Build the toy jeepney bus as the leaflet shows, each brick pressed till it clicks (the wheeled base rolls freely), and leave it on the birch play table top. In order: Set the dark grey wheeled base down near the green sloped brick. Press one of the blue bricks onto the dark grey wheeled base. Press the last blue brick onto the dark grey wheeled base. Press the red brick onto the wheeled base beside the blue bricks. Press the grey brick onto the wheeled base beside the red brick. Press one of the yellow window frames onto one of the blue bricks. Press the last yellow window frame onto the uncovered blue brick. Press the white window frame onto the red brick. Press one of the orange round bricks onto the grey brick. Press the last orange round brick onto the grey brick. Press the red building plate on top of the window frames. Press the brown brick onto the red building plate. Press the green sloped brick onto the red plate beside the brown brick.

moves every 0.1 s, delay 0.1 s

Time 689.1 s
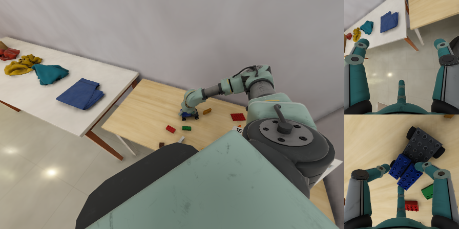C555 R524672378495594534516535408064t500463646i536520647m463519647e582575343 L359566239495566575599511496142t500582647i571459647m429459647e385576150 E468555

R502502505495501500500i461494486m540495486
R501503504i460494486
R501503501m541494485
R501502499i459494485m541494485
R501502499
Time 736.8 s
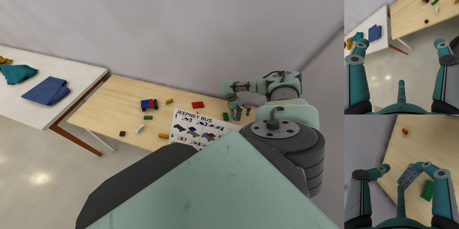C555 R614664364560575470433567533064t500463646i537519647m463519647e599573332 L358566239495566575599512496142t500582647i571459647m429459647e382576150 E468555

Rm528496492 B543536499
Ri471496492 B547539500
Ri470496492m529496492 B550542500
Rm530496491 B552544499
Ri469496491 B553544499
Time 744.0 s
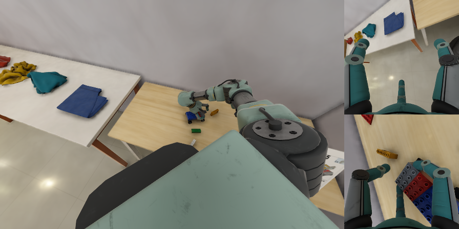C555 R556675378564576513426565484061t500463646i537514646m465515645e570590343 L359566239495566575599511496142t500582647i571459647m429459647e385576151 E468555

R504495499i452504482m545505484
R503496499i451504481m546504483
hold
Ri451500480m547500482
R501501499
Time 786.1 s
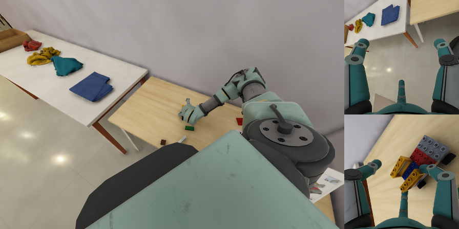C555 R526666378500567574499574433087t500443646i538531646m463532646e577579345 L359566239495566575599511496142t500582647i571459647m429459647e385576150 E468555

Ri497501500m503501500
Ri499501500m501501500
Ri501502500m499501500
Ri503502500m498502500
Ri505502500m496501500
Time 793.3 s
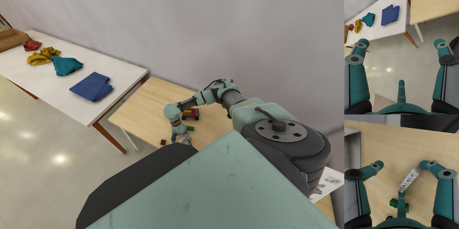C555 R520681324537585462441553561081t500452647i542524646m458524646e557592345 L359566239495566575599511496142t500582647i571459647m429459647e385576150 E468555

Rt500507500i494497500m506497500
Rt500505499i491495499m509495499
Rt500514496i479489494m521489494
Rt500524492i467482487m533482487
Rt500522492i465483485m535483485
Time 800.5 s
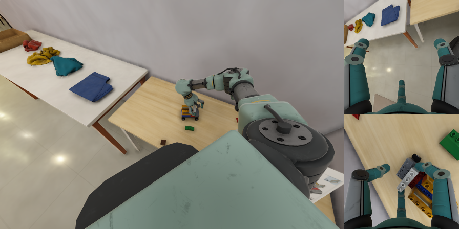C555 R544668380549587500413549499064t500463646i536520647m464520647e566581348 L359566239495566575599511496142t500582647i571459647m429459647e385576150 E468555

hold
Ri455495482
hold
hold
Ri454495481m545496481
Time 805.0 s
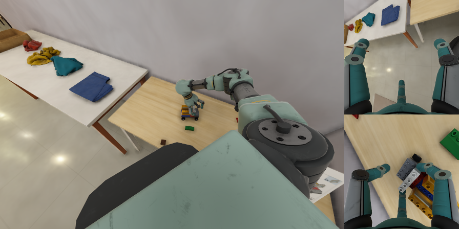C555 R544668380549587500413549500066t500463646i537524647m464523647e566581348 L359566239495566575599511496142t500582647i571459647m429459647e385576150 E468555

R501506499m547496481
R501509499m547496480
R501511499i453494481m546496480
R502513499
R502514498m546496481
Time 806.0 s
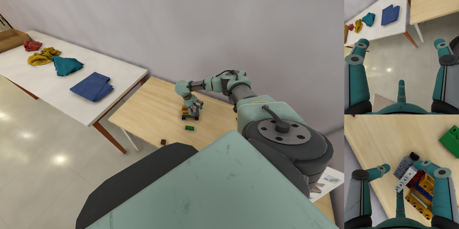C555 R543671382548588500412548500060t500463646i538513644m466513644e565583349 L359566240495566575599511496142t500582647i571459647m429459647e385575152 E468555

R504504498i451507484m545508484
R505499498i451509485m546509485
R506495498i451509484m546510485
R506495498i451508484m545508485
Rm546506484
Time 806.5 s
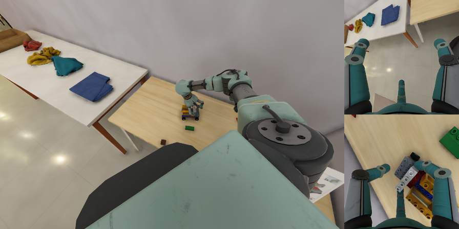C555 R543669380549587500413549500064t500463646i538520646m465520647e566581348 L359566239495566575599511496142t500582647i571459647m429459647e384575150 E468555

Rm546502483
hold
Ri451497482m547498482
Ri452496481m547497481
Ri452495481m547496481
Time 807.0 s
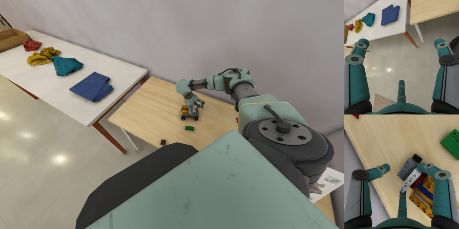C555 R544668380549587500413549500068t500463646i537526647m465525648e567581348 L359566239495566575599511496142t500582647i571459647m429459647e385576150 E468555

R502502498i452494480m547495480
R502500499t500495500i455496482m543497482
Rt500486500i461500485m537501485
R503499499t500483500i466503488m532504488
Ri467503489m531504489
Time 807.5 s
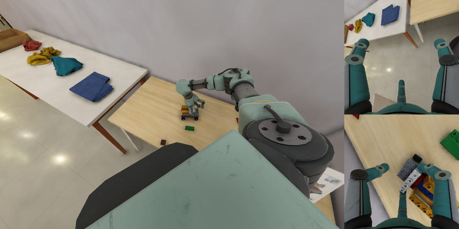C555 R544668380549587500413549499075t500454646i537528647m464527647e567581347 L359566239495566575599511496142t500582647i571459647m429459647e385576150 E468555

R504499499t500494500i468502490m530503490
Ri469500491m529501491
R504500499t500501500i470497491m529498491
Rt500497500i475498493m524499494
R503500499i477498494m522499495
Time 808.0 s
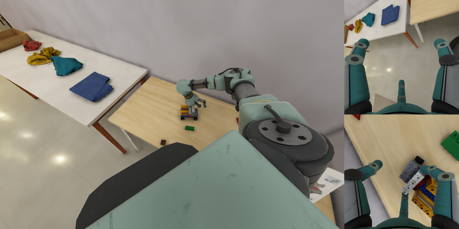C555 R545667380549587500413549499086t500446646i536534645m463533645e568581347 L359566239495566575599511496142t500582647i571459647m429459647e385576150 E468555

Ri479497496m520499496
Rt500499500i481497497m518498497
Ri483497498m516498498
Ri485496498m514498498
Ri486496499m512498499
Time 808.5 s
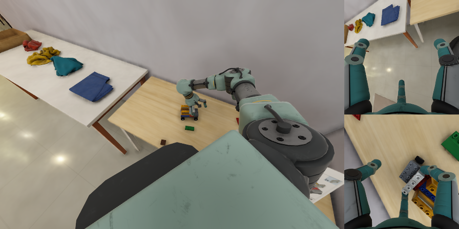C555 R545667380549587500413549500089t500443646i537534645m463533645e568581347 L359566239495566575599511496142t500582647i571459647m429459647e385576150 E468555

Ri489496499m511498500
Ri491496500m509498500
Ri493496500m507498500
Ri495497500m505498500
Ri497497500m503499500
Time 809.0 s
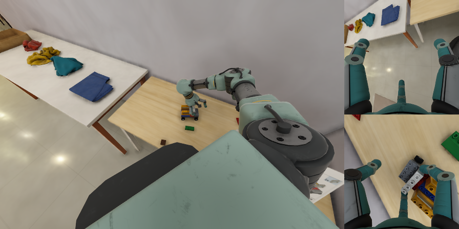C555 R545667380549587500413549500087t500443646i538531646m462531646e568581347 L359566239495566575599511496142t500582647i571459647m429459647e385576150 E468555

Ri499498501m501499501
Ri500498501m499500501
Ri502499501m498500501
Ri504499500m496500500
Ri507498500m493498500
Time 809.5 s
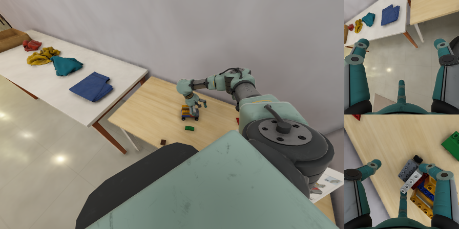C555 R545667380549587500413549500088t500443646i539529647m460530647e568581347 L359566239495566575599511496142t500582647i571459647m429459647e385576150 E468555

Ri509500499m492499499
Rm493499499
hold
Ri502501500
R501498500
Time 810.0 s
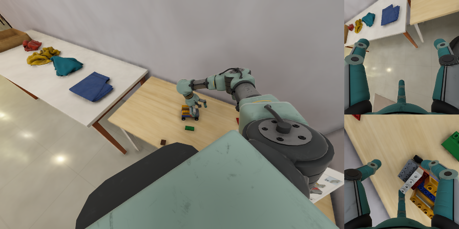C555 R545667380549587500413549500097t500443646i549529647m451528646e568581347 L359566239495566575599511496142t500582647i571459647m429459647e385576150 E468555

R501492500i501500500
R501483500
R501474499
R501470499
R501476499
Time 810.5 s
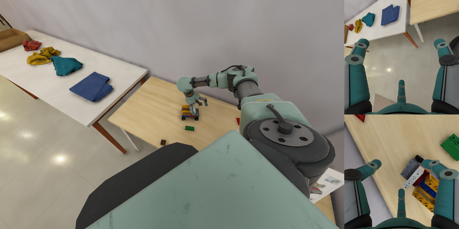C555 R545660379549587500413549500098t500443646i549529647m451528646e570576348 L359566239495566575599511496142t500582647i571459647m429459647e385576150 E468555

hold
R501495499
R501498500
hold
hold
B502502493
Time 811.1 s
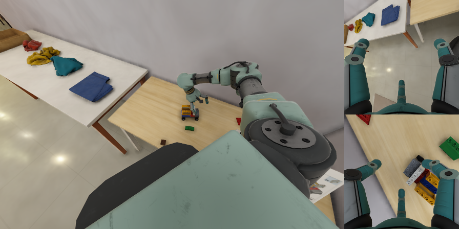C555 R545657380549587500413549500098t500443646i549529647m451528646e571575348 L359566239495566575599511496142t500582647i571459647m429459647e385576150 E468555

B506507480
B511513463
B515518449
B519521439
B521523433
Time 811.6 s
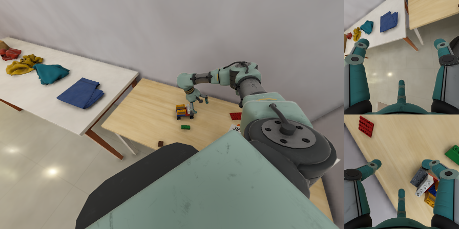C555 R545657380549587500413549500098t500443646i549529647m451528646e570575349 L358566239495566575599512496142t500582647i571459647m429459647e384575150 E468555

B521524432
B520523435
B517519442
B514515454
B509511469
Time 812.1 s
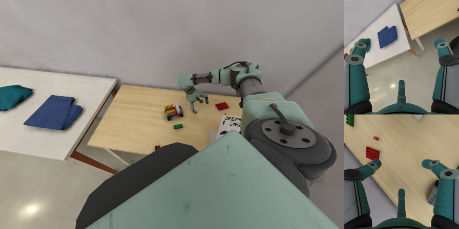C556 R546657379549587500413549500098t500443646i549529647m451528646e572574348 L359566239495566575599511496142t500582647i571459647m429459647e387576148 E468555

B504505485
hold
hold
hold
hold
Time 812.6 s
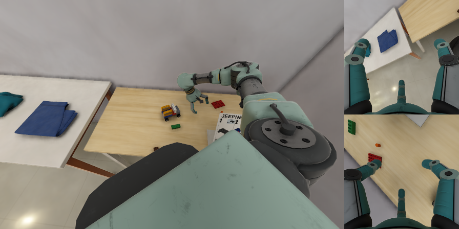C555 R545657380549587500413549500098t500443646i549529647m451528646e571574348 L359566239495566575599512496142t500582647i571459647m429459647e384576150 E468555

hold
R510493501500498503500t500507500i494496500m507497500
R524488502500497506500t500512500i490494500m511494500
R544491504500494511500i489494500m511494500
R556500505499492514500t500509500i490494500m511494500
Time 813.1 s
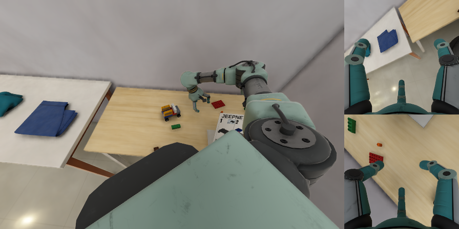C556 R552655380544590501410544496079t500453647i541524647m459524646e581572345 L359566239495566575599511496142t500582647i571459647m429459647e385576149 E468555

R563510506499491516500t500511500i490494500m510494500
R562515507499490517500t500511500i490494500m510494500
R561519508498490517500t500512500i490494500m510494500
R560521507498489517500t500512500i489494500m510494500
R558525507497489517500t500512500i490494500m510494500
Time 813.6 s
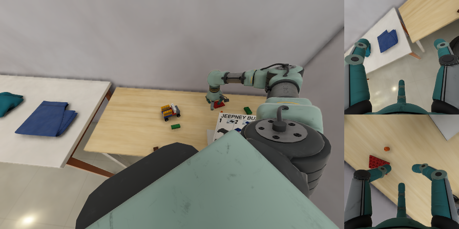C555 R577662384520598502404520482046t500469647i527516647m473515646e601569333 L358566239495566575599511496142t500582647i571459647m429459647e384576150 E468555

R555528507497490516500t500504499i495497499m504497499
R545530506498491514500t500512495i484491493m516491493
R533529505499493510500t500502499i497499499m502499499
R518520502500495506500t500511497i487493495m513493495
R507510500t500497503i504503504m496503504
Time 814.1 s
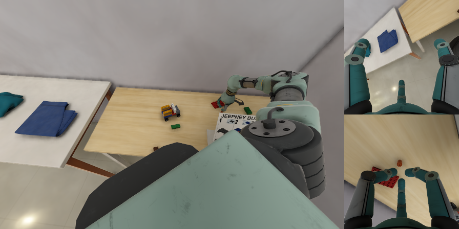C555 R595675386500600500405500470016t500482644i513508643m487507643e602574330 L358566239495566575599511496142t500582647i571459647m429459647e384576150 E468555

Rt500502500i495497499m505497499
R500499499t500495503i507504504m493504504
Ri505502502
L501499498
R500500499
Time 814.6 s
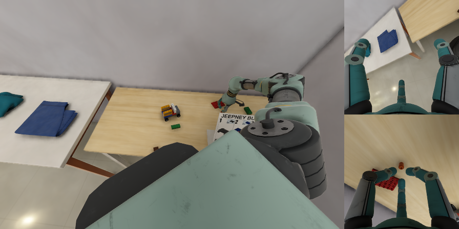C555 R595675386500600500405500469026t500478647i518510647m482511647e602575330 L358566239495566575599511496142t500582647i571459647m429459647e384576150 E468555

R502508498
R503517496
R503522496500501500500
R502521497
R501515499
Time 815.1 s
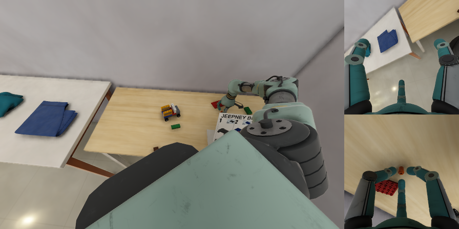C555 R596682386500600500405500470028t500478647i519511647m481511647e599580330 L359566239495566575599511496142t500582647i571459647m429459647e384576150 E468555

R500508499
hold
hold
hold
Rt500506500i495498500m505497500
hold
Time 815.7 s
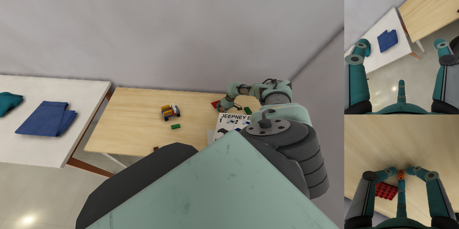C555 R596685385500600500404500470023t500481647i517510647m483510647e598582331 L359566239495566575599511496142t500582647i571459647m429459647e384576150 E468555

Rt500506500i495497500m505497500
Rt500505500i495497500m505497500
Rt500504498i495497497m505497497
Rt500512494i486492492m514492492
Rt500513493i485491491m516491490
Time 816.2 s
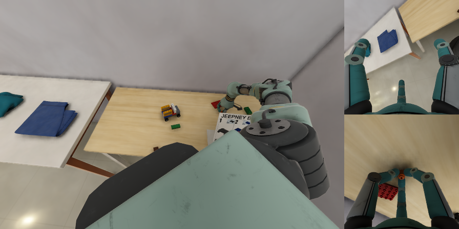C555 R596685385500600500404500470011t500486646i511507646m488507646e598581330 L359566239495566575599511496142t500582647i571459647m429459647e384576150 E468555

Ri487492493m515491492
R501497499t500512494i486492492m516490491
R501494499
R500489499m515491491
R500483499
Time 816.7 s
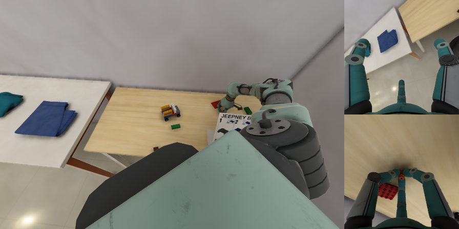C555 R596683385500600500404500470010t500487646i511506646m488507646e599580330 L359566239495566575599511496142t500582647i571459647m429459647e384576150 E468555

R500479499
R501475499t500511495i487493493m514491492
R500479499
R500486499
R500494499t500510495i488493493m513492492
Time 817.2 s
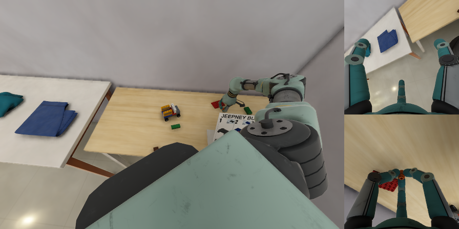C555 R596675386500600500404500470010t500487646i511506646m488507646e603574329 L359566239495566575599511496142t500582647i571459647m429459647e384576150 E468555

hold
Ri489494494m512492493
Rt500509495
R496493502500499500500
R488483508500498500500i490494494
R475475513500496500500i489494494e493491510
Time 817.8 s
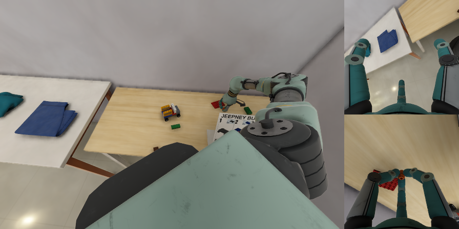C555 R595673387500600500405500469010t500487646i511506646m488507646e603573329 L358566239495566575599511496142t500582647i571459647m429459647e384576150 E468555

R459474516500495500500
R446477515500493499500t500511495i488493493m513492492
R439481513500493499500
R436485510500493499500
R435488507500493500500
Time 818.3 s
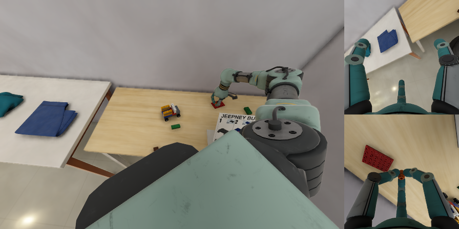C555 R575664393501600500408501462010t500487646i511506646m488507646e596572336 L359566239495566575599511496142t500582647i571459647m429459647e384576150 E468555

R434491504500492500500
R434492502500492500500
R434494501501493500500t500510495i489494494
R434496499501493500500e462506519
R434499498500493500500
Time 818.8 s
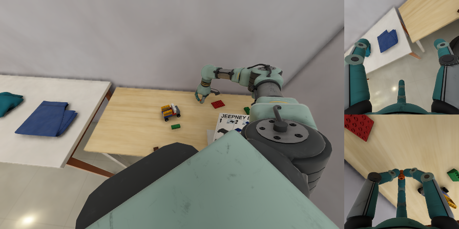C555 R546661395501600501413501452010t500487646i511506646m488507646e583575343 L359566239495566575599511496142t500582647i571459647m429459647e384576150 E468555

R434501497500492500500
R434504496500493501500m512492493
R436509495500493501500
R443515495500494501500
R456520495500495500500
